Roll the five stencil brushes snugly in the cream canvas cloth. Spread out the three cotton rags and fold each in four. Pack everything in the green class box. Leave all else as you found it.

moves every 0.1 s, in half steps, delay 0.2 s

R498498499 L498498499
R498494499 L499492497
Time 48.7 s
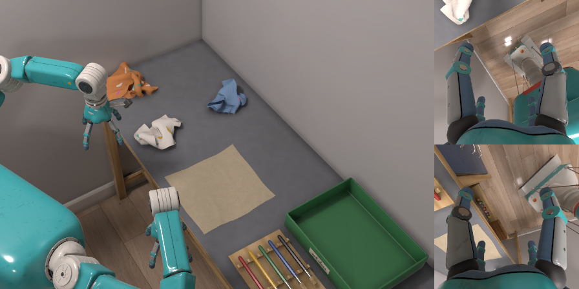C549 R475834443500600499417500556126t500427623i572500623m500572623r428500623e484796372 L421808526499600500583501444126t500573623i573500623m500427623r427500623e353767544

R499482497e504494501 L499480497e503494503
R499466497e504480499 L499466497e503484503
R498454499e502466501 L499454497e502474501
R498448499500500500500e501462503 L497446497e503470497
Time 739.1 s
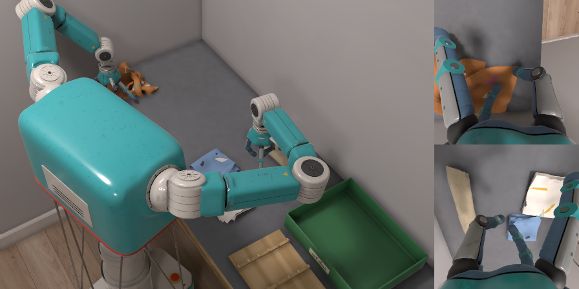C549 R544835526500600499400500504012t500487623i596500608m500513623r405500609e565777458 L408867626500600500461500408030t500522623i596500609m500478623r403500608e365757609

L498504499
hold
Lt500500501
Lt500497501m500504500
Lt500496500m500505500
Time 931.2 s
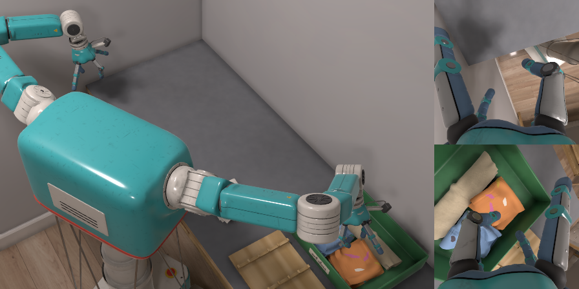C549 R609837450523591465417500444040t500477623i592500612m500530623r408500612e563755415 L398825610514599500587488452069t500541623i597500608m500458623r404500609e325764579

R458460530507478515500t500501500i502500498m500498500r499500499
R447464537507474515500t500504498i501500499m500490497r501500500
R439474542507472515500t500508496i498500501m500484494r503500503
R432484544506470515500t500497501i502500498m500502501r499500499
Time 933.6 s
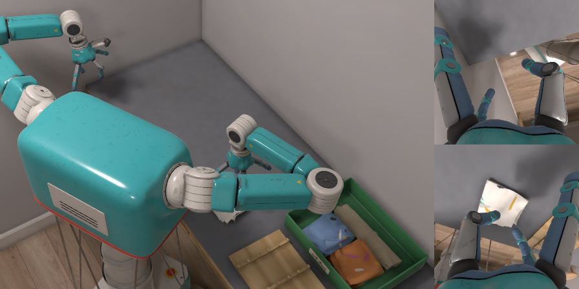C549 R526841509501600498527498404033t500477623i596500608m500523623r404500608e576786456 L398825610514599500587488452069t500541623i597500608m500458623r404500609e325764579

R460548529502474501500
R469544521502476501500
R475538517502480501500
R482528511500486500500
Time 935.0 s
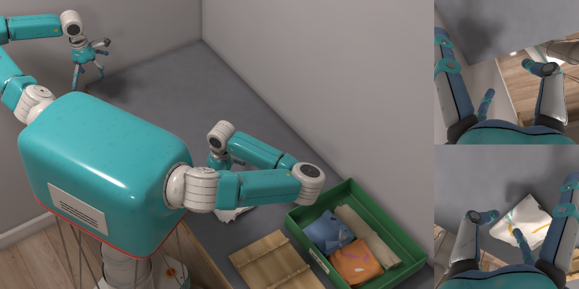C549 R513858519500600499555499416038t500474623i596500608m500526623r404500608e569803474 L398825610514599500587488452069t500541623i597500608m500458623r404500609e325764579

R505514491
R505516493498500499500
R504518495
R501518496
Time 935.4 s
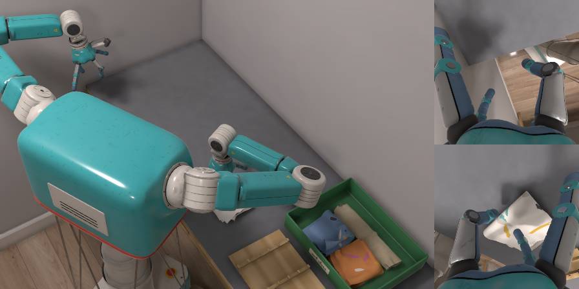C549 R514861516502600497555497416041t500473623i596500608m500527623r404500608e569804472 L398825610514599500587488452069t500541623i597500608m500458623r404500609e325764579

R499518497
R498518499
R498516499e497504501
R500512500
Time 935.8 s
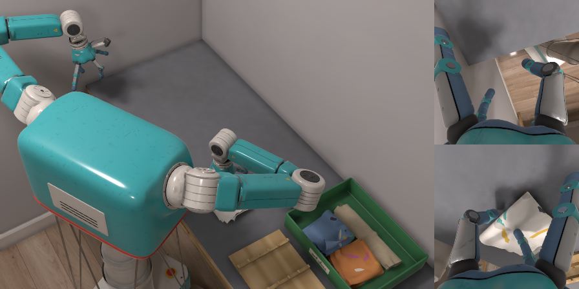C549 R515866515502600496555496417041t500473623i596500608m500527623r404500608e568806471 L398825610514599500587488452069t500541623i597500608m500458623r404500609e325764579

R500506500
hold
hold
R501502498t500505500m500497501
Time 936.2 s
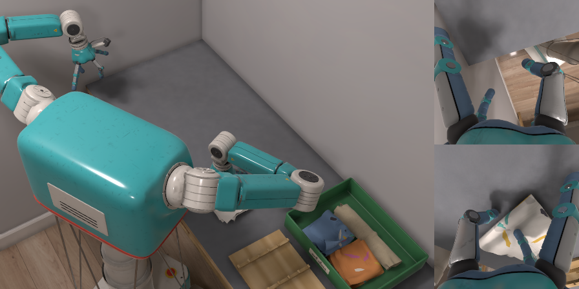C549 R515868515502600496555496417041t500473623i596500608m500527623r404500608e568807471 L397825610514599500587488452069t500541623i597500608m500458623r404500609e325763579

Rt500506500m500496501
R503502497t500506500
R503502497t500506500m500500501
R503502497t500506500m500501500
R504502495t500506499
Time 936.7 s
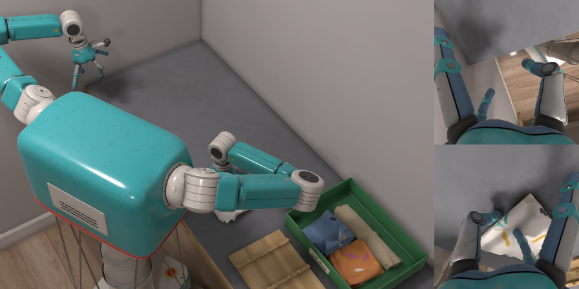C549 R515868515502600496555495417033t500478623i596500608m500525623r404500608e568806471 L397825610514599500587488452069t500541623i597500608m500458623r404500609e325763579

R504502495t500506500
R504500495t500506500
R504500495t500505500
R505500493t500507499
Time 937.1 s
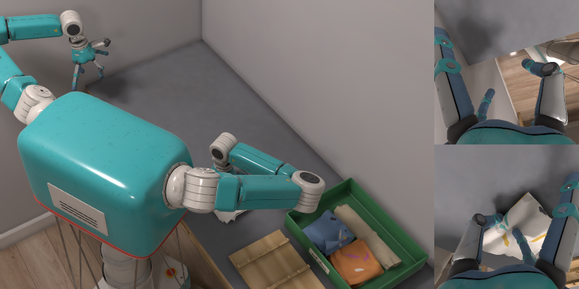C549 R516868514502600496555496417026t500484623i596500608m500523622r404500608e569806470 L397825610514599500587488452069t500541623i597500608m500458623r404500609e325763579

Rt500507499m500502501
R502502494t500507499
Rt500507496i499500501m500492498r501500501
Rt500513492i495500504m500483494r504500504
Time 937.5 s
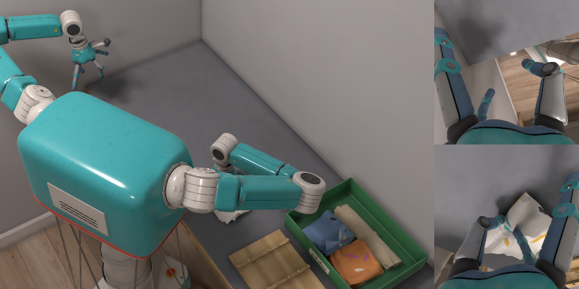C549 R516868514502600497555496417022t500489624i596500608m500525622r404500608e569806469 L397825610514599500587488452069t500541623i597500608m500458623r404500609e325763579

Rt500516489m500476489r505500504
Ri495500504r505500504
Ri495500504m500486493r505500504
Ri495500504r505500504
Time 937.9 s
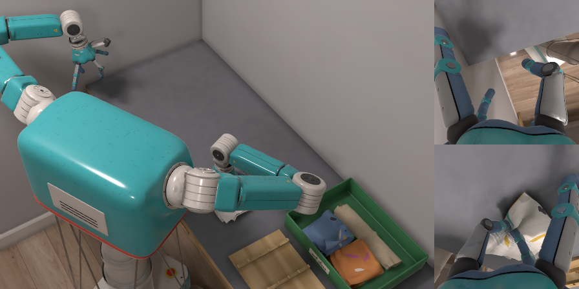C549 R516869514502600496555496417001t500499619i593500611m500514619r406500611e569806469 L398825610514599500587488452069t500541623i597500608m500458623r404500609e325763579

Rt500509494i494500504r506500504
Rt500510494i494500504m500486492r506500504
R501496498i494500504r506500504
Ri494500503m500485492r506500503
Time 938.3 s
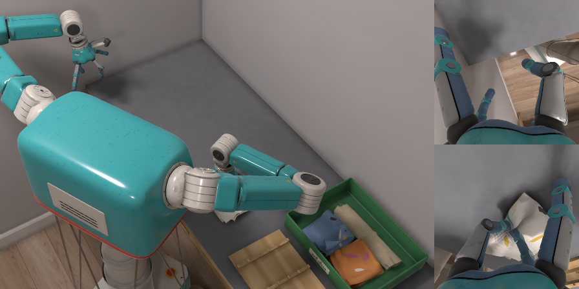C549 R516869514502600496555496417001t500499619i587500615m500514619r413500616e569806469 L398825610514599500587488452069t500541623i597500608m500458623r404500609e325763579

Rt500511493i494500503
Rr503500502
R498496499i495500502r504500502
Rm500484491
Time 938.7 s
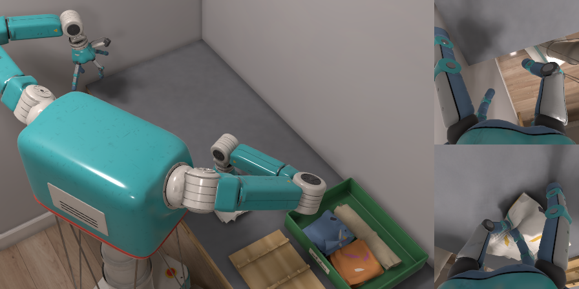C549 R517868513502600496555496417001t500500620i579500620m500514620r420500620e569806469 L398825610514599500587488452069t500541623i597500608m500458623r404500609e325763579

Rr501500500
Rr501500500
Rr501500500
hold
R501492498
R501484496502500501500
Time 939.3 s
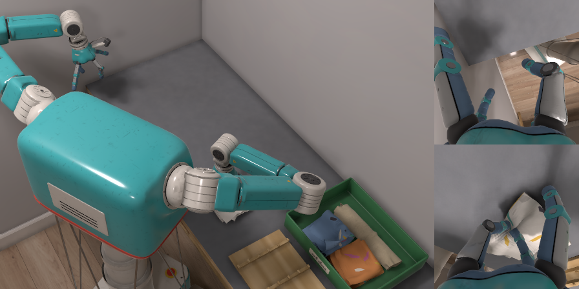C549 R516868513502600496555496417001t500500620i575500622m500514620r424500621e569806469 L398825610514599500587488452069t500541623i597500608m500458623r404500609e325763579

R501478496504500501500
R502474494506500502500
R505472493505500504500
R505474491503500503500
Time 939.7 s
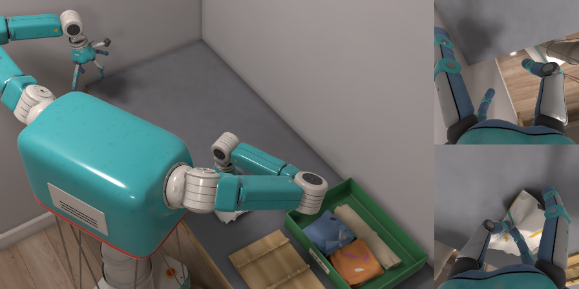C549 R517865513501600498555498417001t500500620i575500622m500514620r424500622e570804468 L398825610514599500587488452069t500541623i597500608m500458623r404500609e325763579

R506474489503500503500
R506474489504500501500
R506474487504500501500
R506474487503500503500
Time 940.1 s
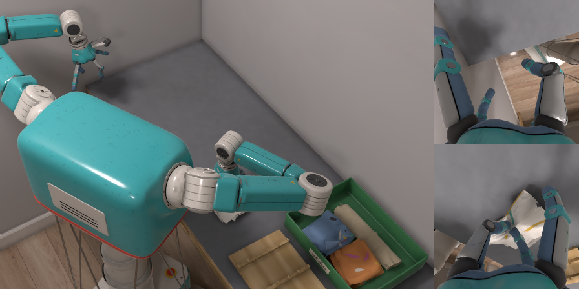C549 R518860511499600501555502416001t500500620i575500622m500514620r424500622e572801464 L398825610514599500587488452069t500541623i597500608m500458623r404500609e325763579

R508476488503500503500
R506480489
R503486492502500501500
hold
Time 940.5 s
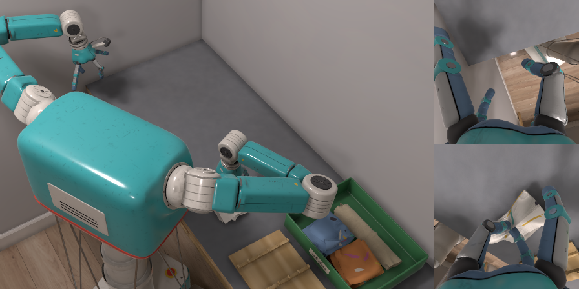C549 R519855509497600504555505417001t500500620i575500622m500514620r424500622e574796459 L398825610514599500587488452069t500541623i597500608m500458623r404500609e325763579

hold
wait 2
R503490497
R506484496499502502500
R508476494497502503500
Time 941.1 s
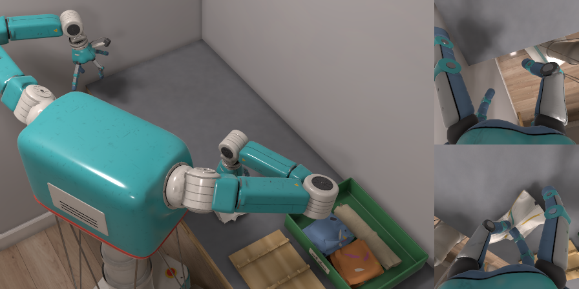C549 R520854509497600504555506417001t500500620i575500622m500514620r424500622e574795458 L398825610514599500587488452069t500541623i597500608m500458623r404500609e325763579

R511470491497504503500
R514464490497506503500
R517458487497506503500
R522452484494508504500
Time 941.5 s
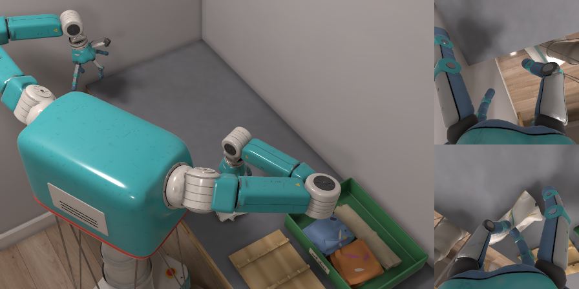C549 R521849508495600503553505415001t500500620i575500622m500514620r424500622e575791455 L398825610514599500587488452069t500541623i597500608m500458623r404500609e325763579

R526448481494510506500
R531448479492512506500
R533450478492516504500
R536452476492520504500
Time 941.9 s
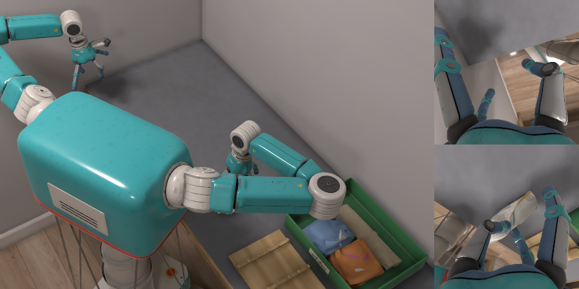C549 R527838504491600500546504411001t500500620i575500622m500514620r424500622e576779447 L398825610514599500587488452069t500541623i597500608m500458623r404500609e325763579

R539454473492522504500
R540456471493522502500
R539462467493524502500
R540468463492526499500
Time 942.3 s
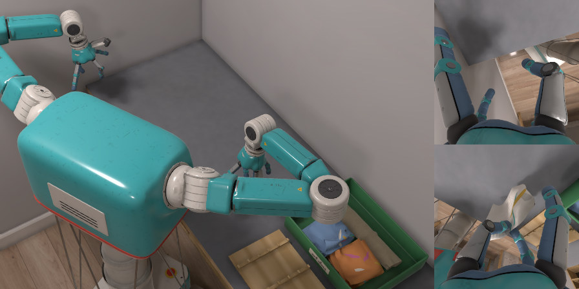C549 R534829499488599496534501406001t500500620i575500622m500514620r424500622e575771438 L398825610514599500587488452069t500541623i597500608m500458623r404500609e325763579

R540476457492528499500
R538484452494530498500
R539488450495530496500
R537490449495530496500
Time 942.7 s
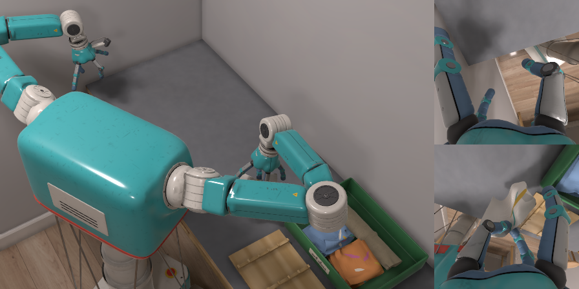C549 R542823491486599494516496401000t500500620i575500622m500514620r424500622e570761426 L398825610514599500587488452069t500541623i597500608m500458623r404500609e325763579

R537492449495530496500
R537494449495530496500
R537494449495530496500e454460461
R537492449497530497500e454466463
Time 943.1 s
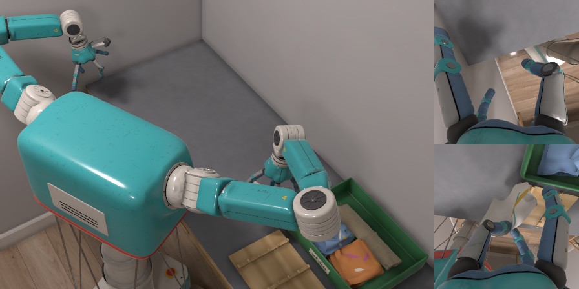C549 R550821480488599494493493401000t500500620i575500622m500514620r424500622e560750414 L398825610514599500587488452069t500541623i597500608m500458623r404500609e325763579

R537492449497530497500
R537494447495532496500
R537494449495530496500
R535494449497528497500
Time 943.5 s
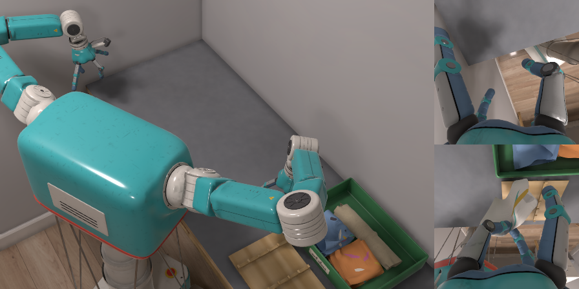C549 R558819469489599494470491405000t500500620i575500622m500514620r424500622e550742406 L398825610514599500587488452069t500541623i597500608m500458623r404500609e325764579

R535496449498528495500
R535498447498526495500
R535500447497524497500m500484491
R535500447499524497500
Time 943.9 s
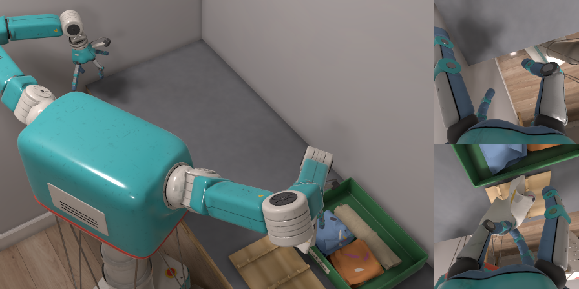C549 R567819456491599494447490416000t500500620i575500622m500514620r424500622e540735402 L397825610514599500587488452069t500541623i597500608m500458623r404500609e325764579

R533500448499524497500
R533500446499524496500
R533502446499524496500e484498490
R533502448499524497500
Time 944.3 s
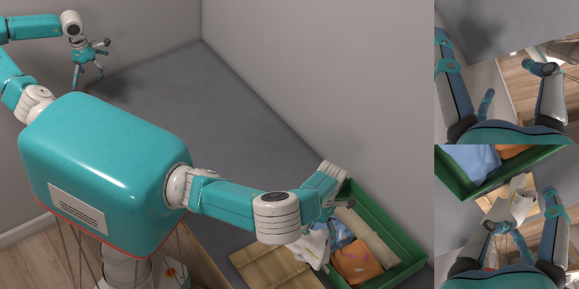C549 R574819446491599494435490425000t500500620i575500622m500514620r424500622e536733401 L398825610514599500587488452069t500541623i597500608m500458623r404500609e325764579

R532502450499522497500
R531506458499520497500
R529512466498516499500
R526514475497512501500
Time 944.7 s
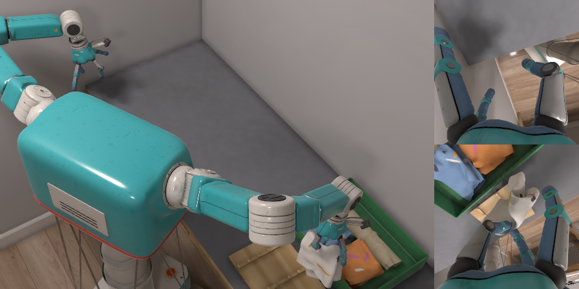C549 R581820434493600495422491438000t500501620i575500622m500514620r424500622e534732399 L398825610514599500587488452069t500541623i597500608m500458623r404500609e325764579

R521514482497508501500
R513510487497506501500
R510506491498504499500
hold
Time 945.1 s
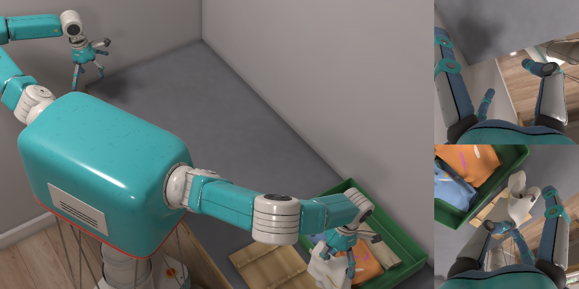C549 R587823428492599494416490446000t500501620i575500622m500514620r424500622e537734401 L398825610514599500587488452069t500541623i597500608m500458623r404500609e325764579

R501500498
hold
hold
hold
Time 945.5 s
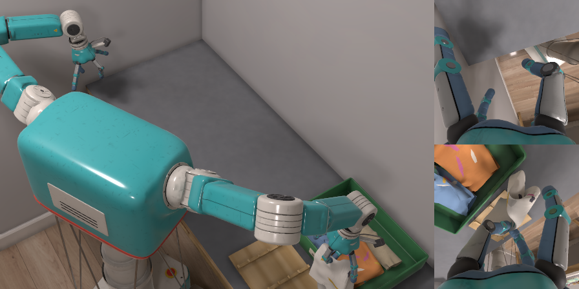C549 R587824427492599494416490447000t500501620i575500622m500514620r424500622e538734401 L397825610514599500587488453069t500541623i597500608m500458623r404500609e325764579

hold
hold
hold
hold
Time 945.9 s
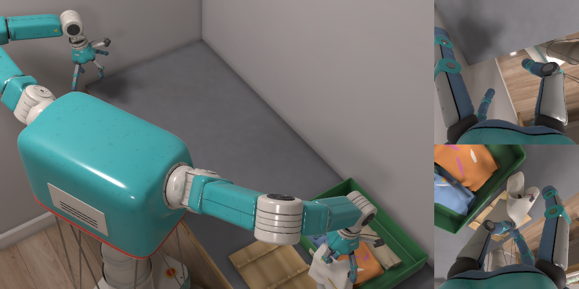C549 R587824427492599494416490447000t500501620i575500622m500514620r424500622e538734401 L397825610514599500587488452069t500541623i597500608m500458623r404500609e325764579

hold
R499504502499502502500
R499514504
R500520506499500502500
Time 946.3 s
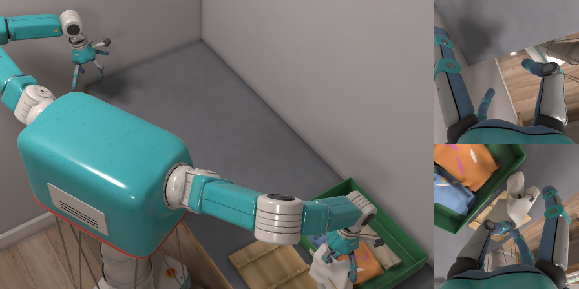C549 R587824427492599494416490447000t500501620i575500622m500514620r424500622e538734401 L397825610514599500587488452069t500541623i597500608m500458623r404500609e325764579

R501522509499500502500
R505522510499500504500
R509520511499500504500
R513518513497500503500
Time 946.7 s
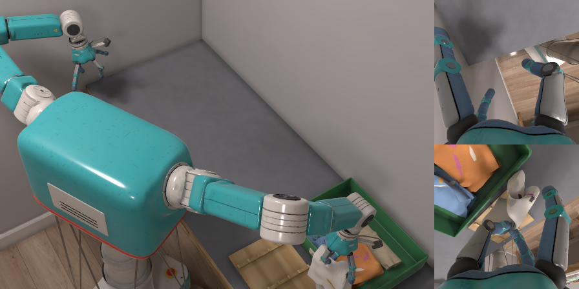C549 R588829429490599493416488448000t500501620i575500622m500514620r424500622e541736402 L397825610514599500587488452069t500541623i597500608m500458623r404500609e325764579

R514514513497500503500
R516514514497500503500
R518514515497500503500
R518512515498500506500
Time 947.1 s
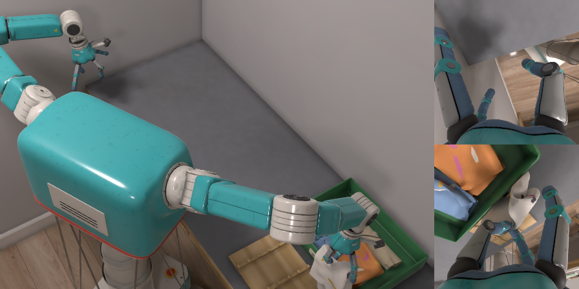C549 R591833432487599491416484448000t500501620i575500622m500514620r424500622e546739404 L398825610514599500587488452069t500541623i597500608m500458623r404500609e325764579

R518510515498500506500t500511493
R521510514497500503500
R521510514497500503500
R521510514496500505500m500483490
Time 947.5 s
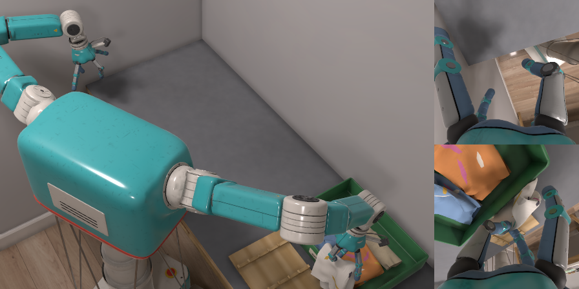C549 R595836435484598489417480448000t500501620i575500622m500514620r424500622e552744407 L398825610514599500587488452069t500541623i597500608m500458623r404500609e325764579

R520510515496500505500
R521510514497500503500t500511492
R521508514497500503500
R523508514499500504500
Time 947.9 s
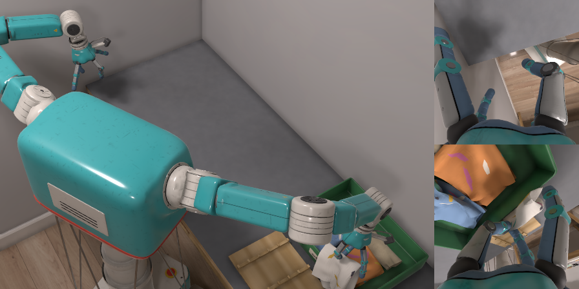C549 R599839438480597486417476449000t500501620i575500622m500514620r424500622e558750410 L398825610514599500587488452069t500541623i597500608m500458623r404500609e325764579

R521508514498500506500
R521510514
R520510515497500503500
R521508514497500503500
